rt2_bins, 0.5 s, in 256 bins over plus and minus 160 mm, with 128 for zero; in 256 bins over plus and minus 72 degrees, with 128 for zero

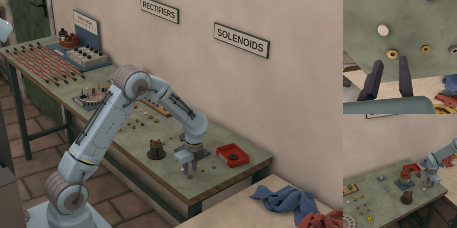R 556 -38 36, -1 0 -100, 100 0 -1, 30. Camera -399 -1164 1080, 53 70 -48, 79 -61 -1

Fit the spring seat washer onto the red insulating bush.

0 127 127 118 128 128 128 149
